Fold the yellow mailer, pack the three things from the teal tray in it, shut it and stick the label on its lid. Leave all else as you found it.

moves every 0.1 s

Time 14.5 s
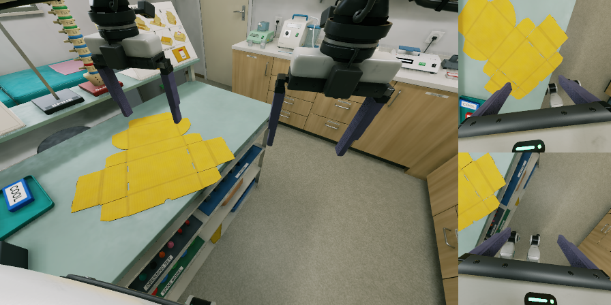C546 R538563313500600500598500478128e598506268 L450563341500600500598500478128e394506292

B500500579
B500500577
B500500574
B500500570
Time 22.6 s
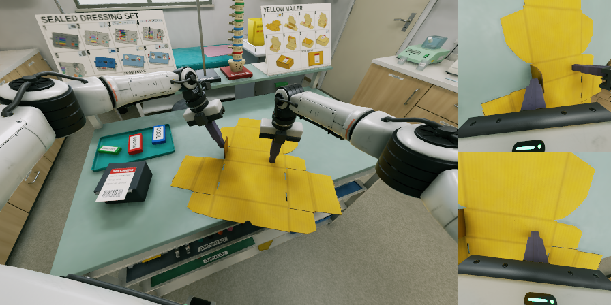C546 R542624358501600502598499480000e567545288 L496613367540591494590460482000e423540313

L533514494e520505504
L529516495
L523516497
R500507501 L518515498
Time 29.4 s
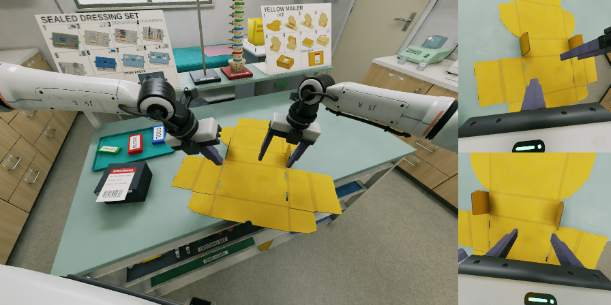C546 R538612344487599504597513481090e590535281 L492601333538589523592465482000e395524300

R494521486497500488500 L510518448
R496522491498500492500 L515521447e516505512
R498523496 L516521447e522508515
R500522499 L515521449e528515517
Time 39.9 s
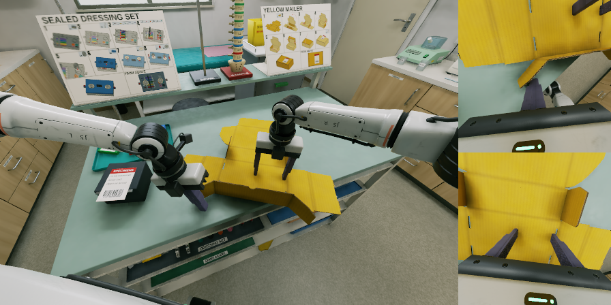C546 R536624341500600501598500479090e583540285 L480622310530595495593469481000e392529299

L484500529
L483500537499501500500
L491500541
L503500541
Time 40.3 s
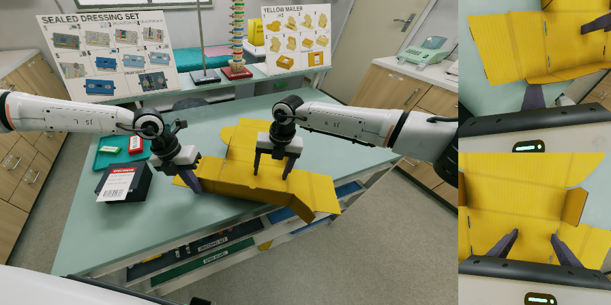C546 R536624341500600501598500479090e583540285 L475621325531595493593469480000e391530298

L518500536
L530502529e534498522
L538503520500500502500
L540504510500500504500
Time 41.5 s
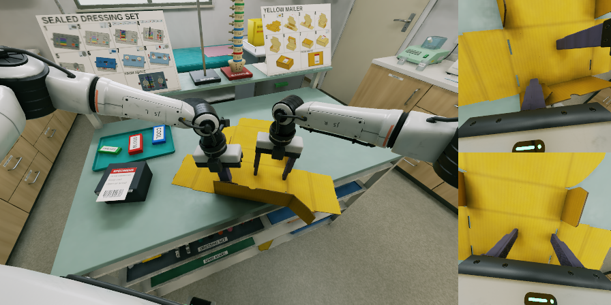C546 R536624341500600501598500479090e583540285 L500623326522597493595477480000e419528312

hold
hold
hold
L501502503
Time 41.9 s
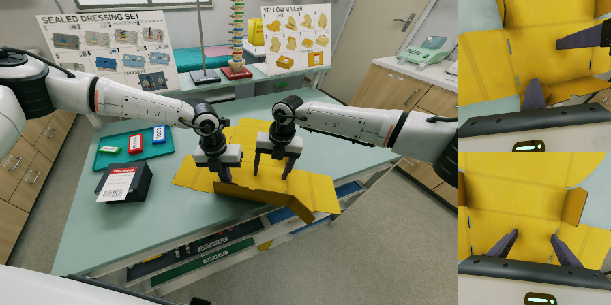C546 R536624341500600501598500479090e583540285 L500623326522597493595477480000e419528312

L506502510
L511501518500500500528
L512500528500500499500e515504504
R500515498499498500460 L512499533501499497500
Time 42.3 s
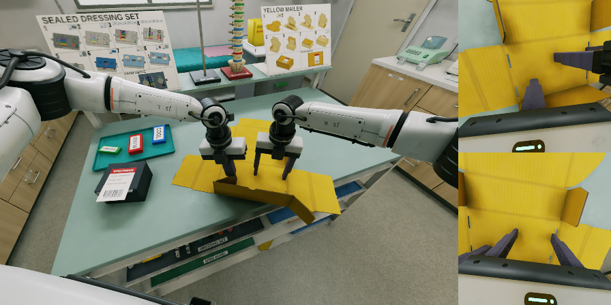C546 R536625341500600501598500479090e583540285 L504622335523597494595476480000e424530313

R500505498500498500460 L508498528
R501492496500498501460 L504498519501500501500
R506474491500499504500 L503497512502500503500
R510459486501501507460 L503497507502500506500
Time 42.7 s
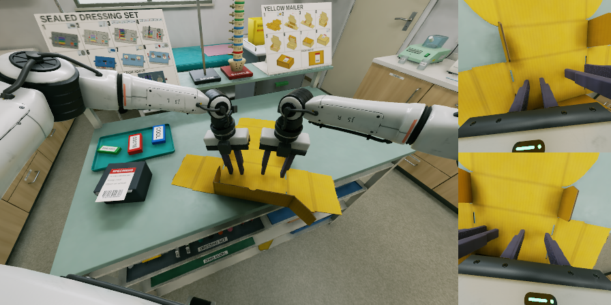C546 R538617337496600501598504480043e587536282 L506621342521598495596478480028e428530313

R512458479502501511460 L501500503503500510500
R512464474502501514465 L502502501503500513500
R511470469502500515500 L501505500503500513500
R508476463502500515500e545497460 L501508500503500510500
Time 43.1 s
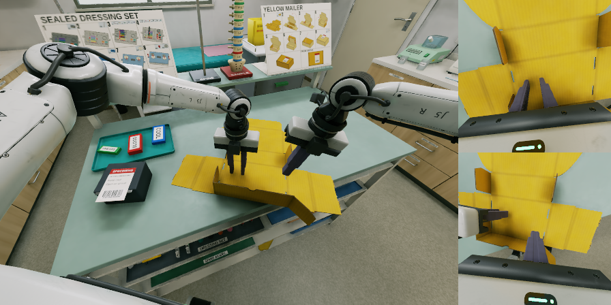C546 R542602325476597506595524480000e607532269 L507622342503600499598497479028e439528314

R506486456501500510500 L500514500501500506500
R505496451500500504500 L500517500
R503504451 L500515500
R502511456 L499517500
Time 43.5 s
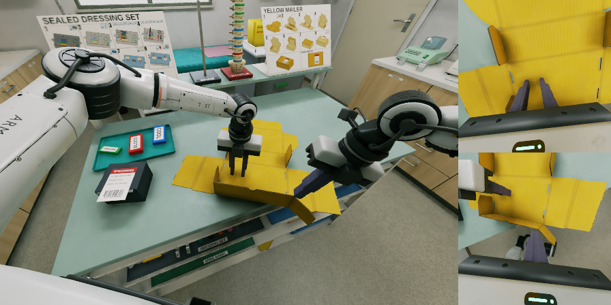C546 R544600305470595508593531480000e622532254 L507625343500600500598500479028e444530315

R500523465 L499517500500500500500
R499533474
R499538486e503513496
R500538496e500512500 Le502508501
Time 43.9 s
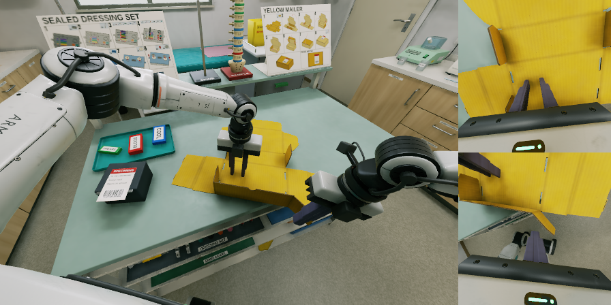C546 R544614294470595507593531480000e625537248 L507625343500600500598500479028e444530315

R501532501
R502523502
R501512502
hold
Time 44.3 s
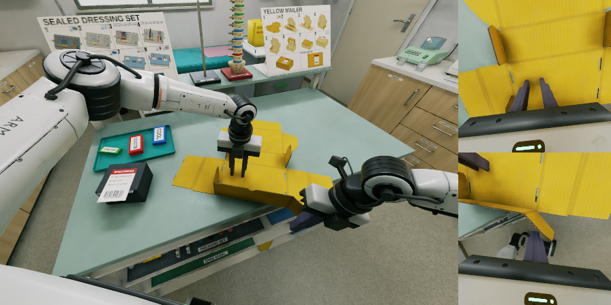C546 R544623294470595506593530480000e625542249 L507625343500600500598500479028e444530315

R500501502
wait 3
R501500502
R501500503
hold
hold
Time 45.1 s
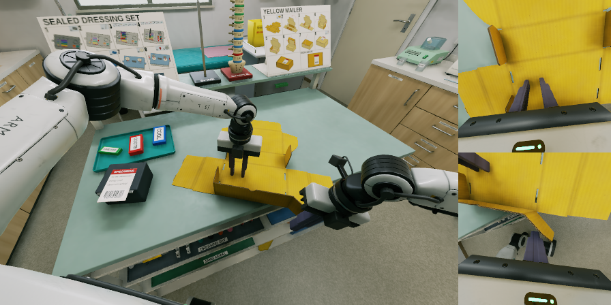C546 R544623295470595506593530480000e625541249 L507625343500600500598500479028e444530315

hold
R508501505
R516500511
R525500519500500501500
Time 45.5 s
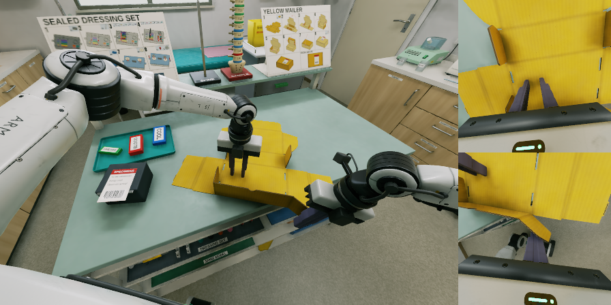C546 R549622298470595507593531480000e625541248 L507625343500600500598500479028e444530315

R530500525
R526500531
R517500536
R501501538
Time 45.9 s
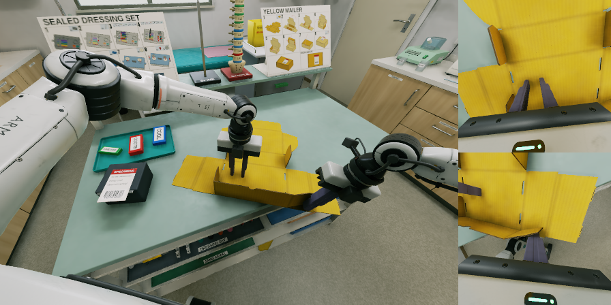C546 R558622311469595506593531480000e625542248 L507625343500600500598500479028e444530315

R487501537500500499500e481499531
R476502534499499498500e475498536 Le503505500
R471503529e473499534
R468504516498500497500e474500529
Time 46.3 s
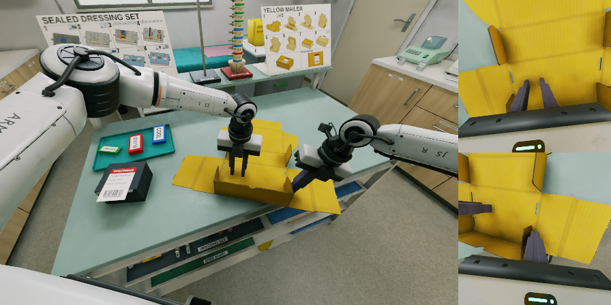C546 R547621324471596504594529481000e615541263 L507624343500600500598500479028e444529315

R468505503498500495500e476498524
R472505493499500495500
R478505487499500497500
R486504489
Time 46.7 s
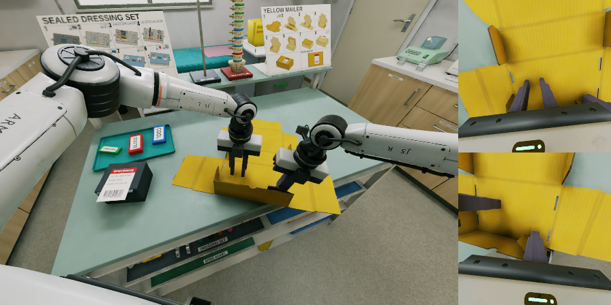C546 R536623320478597502596522481000e607540271 L507625343500600500598500479028e444529315

R493502496
R498502499500500500500
R500502501
hold
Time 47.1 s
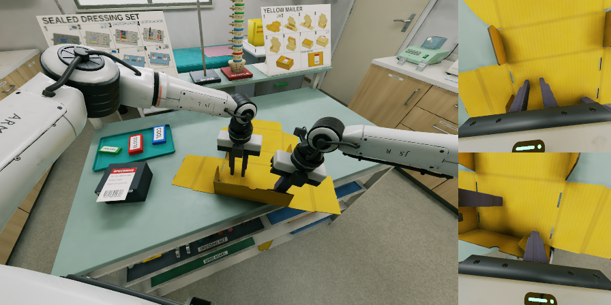C546 R535623319478597503596522481000e606540271 L507625343500600500598500479028e444529315

hold
hold
R500501502
R500501504
R499501509
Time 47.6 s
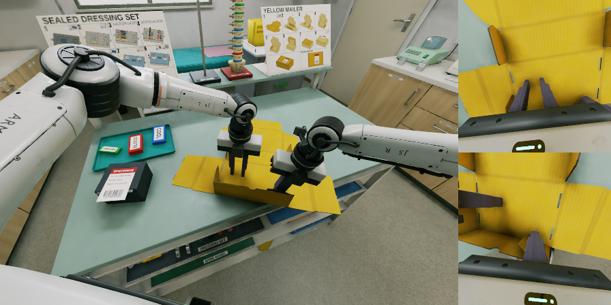C546 R535623320478597503596522481000e606540271 L507625343500600500598500479028e444529315

R498501519500500501500
R498499529
R502493532501501501500
R506484530502501501532
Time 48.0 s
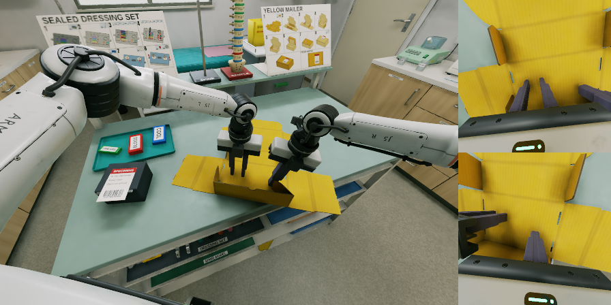C546 R535620331476597504595524480000e602540275 L507625343500600500598500479028e444529315

R509470522502500499500
R510460515501500497500
R516465518501501493500
R523476526502501490500
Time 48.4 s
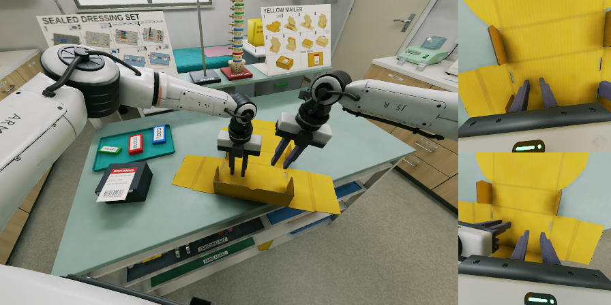C546 R541605339484598506596517480032e599533276 L507625343500600500598500479028e444529315

R528486534504501488500
R531492539505501487500
R528498538504500489500
R522502535503500492500
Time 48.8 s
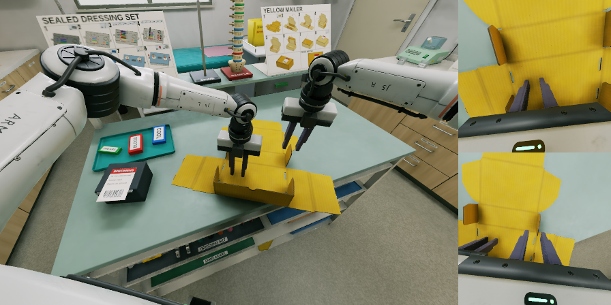C546 R553601354500599512598502480032e591529281 L507625343500600500598500479028e444529315

R514506528
R506508519501500498500
R502506511
hold
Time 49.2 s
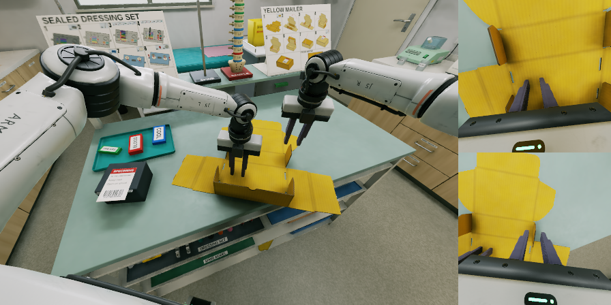C546 R556602361503599513598500480032e584531284 L507625343500600500598500479028e444529315

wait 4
R501503502
hold
hold
R500503502
hold
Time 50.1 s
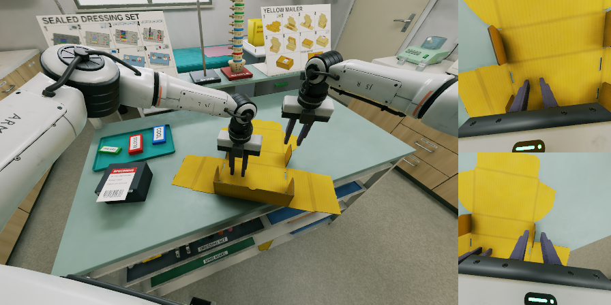C546 R556603361503599514598500480032e585531284 L507625343500600500598500479028e444529315

hold
R501507502
R501513503
R501520504
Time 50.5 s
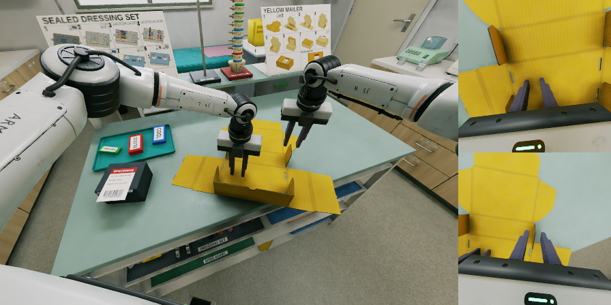C546 R556606361503599514598500480032e584533284 L507625343500600500598500479028e444529315

R501524504
R501522503
R501516503
R500509503
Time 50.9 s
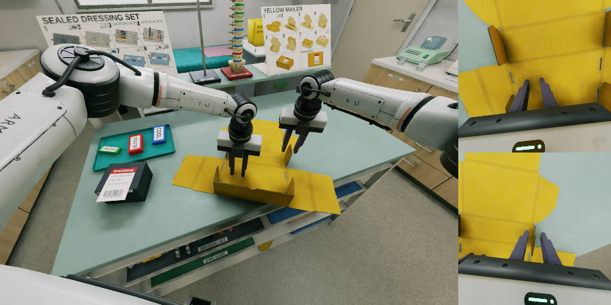C546 R556614362503599514598500480032e583537285 L507625343500600500598500479028e444529315

hold
R500502502
R500502502500501500496
hold
hold
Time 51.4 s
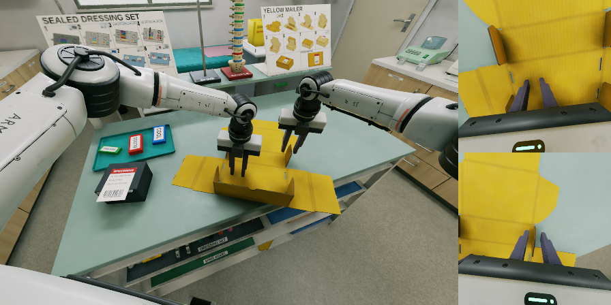C546 R556614362503599514598500479032e583537285 L507625343500600500598500479028e444529315

hold
R501502501500500500496
hold
R500502502499500501496
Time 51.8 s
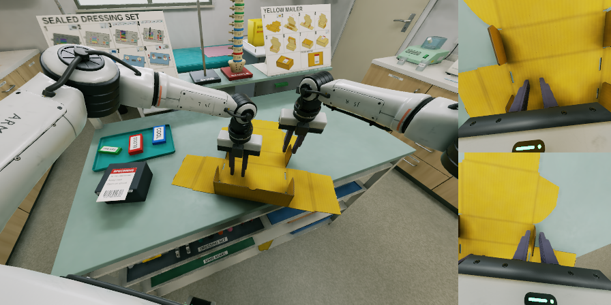C546 R556614362503599514598500479024e583537284 L507625343500600500598500479028e444529315

hold
R500502502500499500496
hold
R501502502500500500496
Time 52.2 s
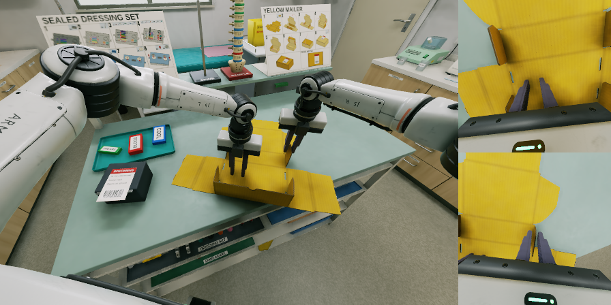C546 R556614362503599514598500480016e583537284 L507625343500600500598500479028e444529315

hold
R501503501499500500497
hold
R500502502500500500497
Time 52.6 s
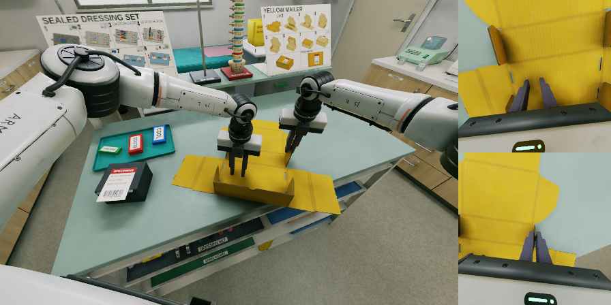C546 R556614362503599514598500480007e583537284 L507625343500600500598500479028e444529315

hold
hold
hold
R501500499500500499497
R500497494501500499500e510491496 L500517500501500500500
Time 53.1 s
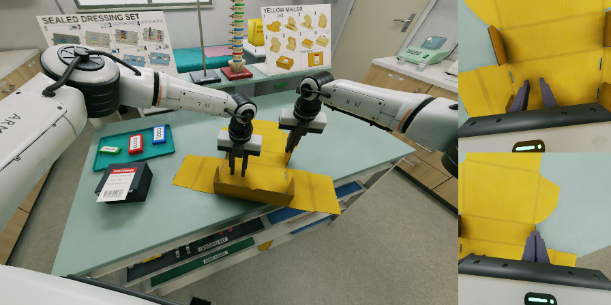C546 R556614362503599515598500480002e584537284 L507625343500600500598500479028e444529315

R499493488502500499500e517487493 L499517500503500499500
R496490482502500499506e521486489 L499517500504499499500
R493490478501499500500e519488490 L498517501505498499500
R491492476499497501500e517491490 L497518503505498499500
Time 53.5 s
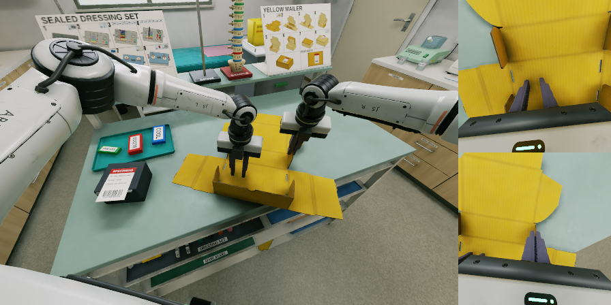C546 R556611356507597523597499477003e593531280 L508624342501600505598500478028e443527314

R490495476499497502506e515492491 L497518503505499499500
R490500475500498501500 L497518503505499499500
R490505475501498501500 L497518503505499499500
R490510476500498501500 L497518503504499499500
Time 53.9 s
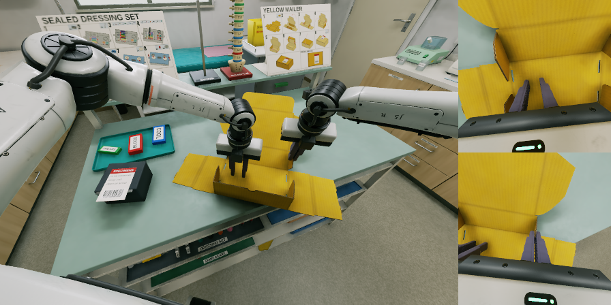C546 R554609347507596528597500478003e600528275 L508624343503599511598500478028e442525314

R491514476500498501500 L497518503503499500500
R491517477500497500500
R492520478500497500500
R492523481500498500500
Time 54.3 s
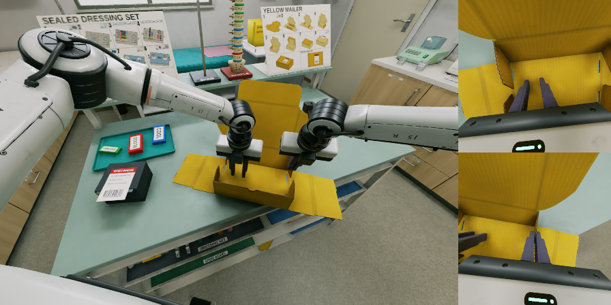C546 R552612339508594534598500478003e604528273 L508624343503599513598500479028e442524314

R493526485
R495528491498498501500
R497529497498498501500
R498529501
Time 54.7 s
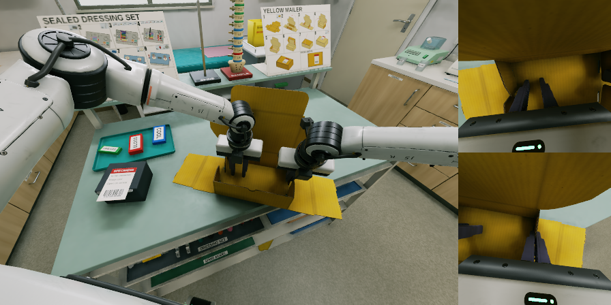C546 R551620334508593535598500478003e605532273 L508624343503599514598500479028e442524315

R498525503
R498521503
R498517502
hold
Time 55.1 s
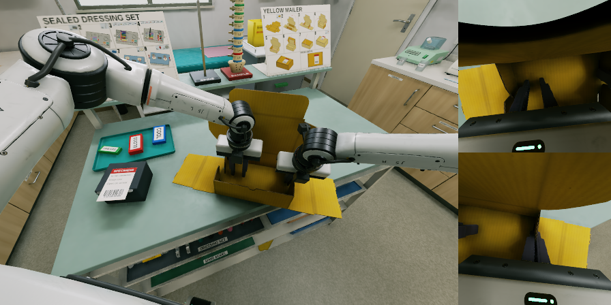C545 R551623335508594534598500479003e604534274 L508624343503599514598500479028e442524315

hold
R498515501499499500490 L497509502500500500519
L497498501
L497478500
L499457500
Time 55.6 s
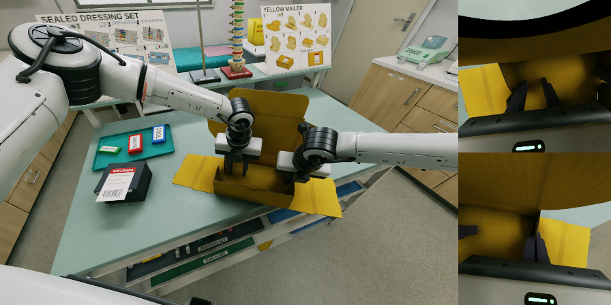C546 R551623334508594534598500479003e604534273 L507620342503599514598500480047e440521313

L497452500499499499500
L490458501498498499500
L477472502496497496500e468486493
L464486504494495493500e454496492
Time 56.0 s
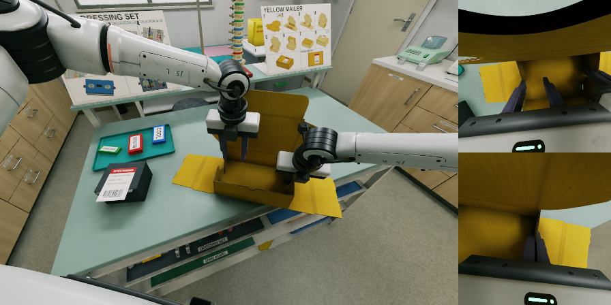C546 R551623335507594534598500479002e604534273 L502601342506599512598496482047e430513311

L454496506492494492500e446506490
L451499507491493491500e446511487
L451500506491493491500
L451501506491493492500
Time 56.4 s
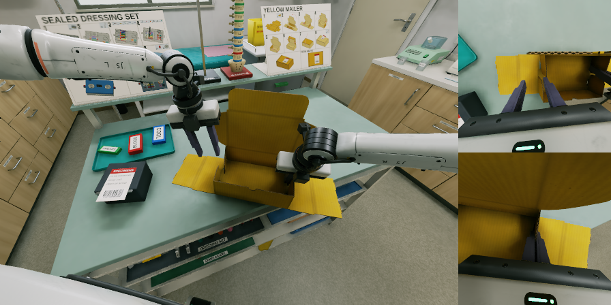C546 R551623335507594534598500479002e604534273 L481599344519598501598481493047e406517305

L451502507492493492500
L451504508492493491500
R499515500499499501500 L452510508492492491500
R499515500500499503500 L455516510493492492500e477517484
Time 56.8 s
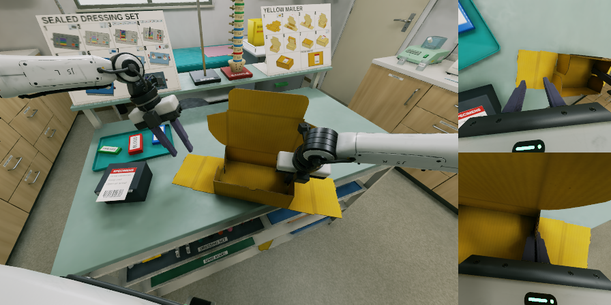C546 R551623335507594534598500479002e604534273 L459601347533594493594467508047e389525296

R499514500500499506500 L457520510494492492500e483516488
R498514500501499508500 L461523510495492493500e487515490
R498514500501499509500 L476528507496494495500
R498514500501499508500 L493532503497497497500
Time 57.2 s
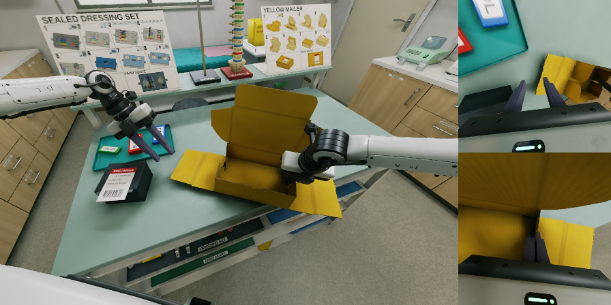C546 R551623335499593536597509479002e609535269 L443610350544589489589458521047e384532292

R498514500501499507500 L508530500499499498500
L516525498500499500500
L517511497
R498514500499499500500 L513497499
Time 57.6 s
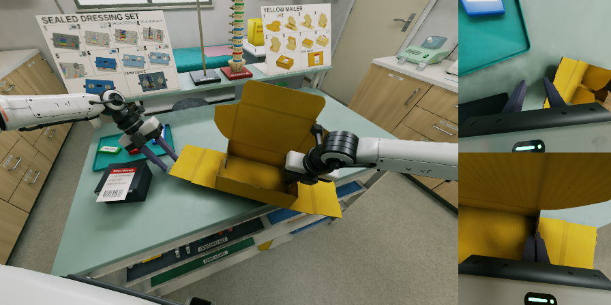C546 R551623335494593537597514479002e611536267 L448620349546588489588457522047e385535294

R498514500498499497500 L511487500501501500500
R498515500498499494500 L514483499501503499500
R498515500498499493500 L518483499502506499500
R498515500498499494500 L521483499504509499500e506490505
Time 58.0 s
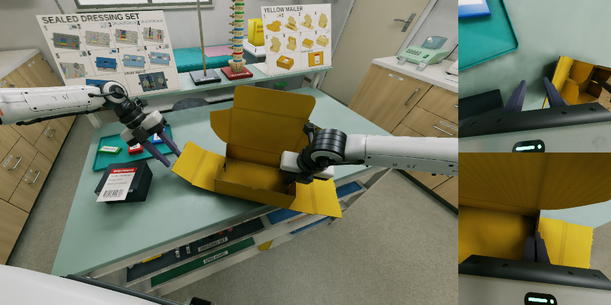C546 R551623335503594535598504479002e607535271 L453613348546588489588456518046e386533294

R499515500498499496500 L526480498506511499500
L530477497506513499500
R499515500499500500500 L534481497507515498500
L537488498508515498500
